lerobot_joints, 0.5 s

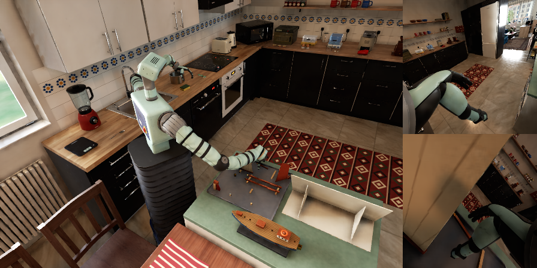R joints 29 44 -28 64 86 -54 -18, 530 -351 53, 0 0 -100, 86 52 0, 72, tips 13 -3 105, 20 82 106, 5 81 105. L joints -2 87 22 103 134 -77 45, 403 402 436, 0 -57 -82, -100 0 0, 62, tips 13 -2 105, 20 -77 106, 5 -77 106. Torso joints 411. Base. Camera -304 -1223 1164, 35 73 -58, 88 -48 -7
{"right_j1.pos": 28.6, "right_j2.pos": 44.1, "right_j3.pos": -28.2, "right_j4.pos": 63.8, "right_j5.pos": 86.0, "right_j6.pos": -53.8, "right_j7.pos": -18.4, "right_grip.pos": 89, "right_thumb_x.pos": 12.6, "right_thumb_y.pos": -2.6, "right_thumb_z.pos": 104.6, "right_index_x.pos": 19.7, "right_index_y.pos": 81.9, "right_index_z.pos": 105.6, "right_middle_x.pos": 5.3, "right_middle_y.pos": 81.5, "right_middle_z.pos": 105.4, "left_j1.pos": -1.6, "left_j2.pos": 86.7, "left_j3.pos": 21.9, "left_j4.pos": 103.3, "left_j5.pos": 133.5, "left_j6.pos": -77.0, "left_j7.pos": 44.9, "left_grip.pos": 77, "left_thumb_x.pos": 12.9, "left_thumb_y.pos": -2.0, "left_thumb_z.pos": 104.6, "left_index_x.pos": 19.6, "left_index_y.pos": -76.9, "left_index_z.pos": 105.7, "left_middle_x.pos": 5.1, "left_middle_y.pos": -76.8, "left_middle_z.pos": 105.5, "t1.pos": 411.0, "forward.pos": 0.0, "left.pos": 0.0, "turn_left.pos": 0.0}

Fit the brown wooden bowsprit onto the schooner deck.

{"right_j1.pos": 28.5, "right_j2.pos": 42.0, "right_j3.pos": -28.2, "right_j4.pos": 60.4, "right_j5.pos": 85.6, "right_j6.pos": -51.6, "right_j7.pos": -21.0, "right_grip.pos": 89, "right_thumb_x.pos": 12.7, "right_thumb_y.pos": -3.5, "right_thumb_z.pos": 104.4, "right_index_x.pos": 19.8, "right_index_y.pos": 82.7, "right_index_z.pos": 105.0, "right_middle_x.pos": 5.3, "right_middle_y.pos": 82.4, "right_middle_z.pos": 105.4, "left_j1.pos": -1.5, "left_j2.pos": 86.7, "left_j3.pos": 21.9, "left_j4.pos": 103.3, "left_j5.pos": 133.5, "left_j6.pos": -77.0, "left_j7.pos": 44.9, "left_grip.pos": 78, "left_thumb_x.pos": 13.0, "left_thumb_y.pos": -1.5, "left_thumb_z.pos": 105.0, "left_index_x.pos": 19.5, "left_index_y.pos": -77.0, "left_index_z.pos": 105.7, "left_middle_x.pos": 5.0, "left_middle_y.pos": -76.9, "left_middle_z.pos": 105.5, "t1.pos": 411.0, "forward.pos": 0.0, "left.pos": 0.0, "turn_left.pos": 0.0}
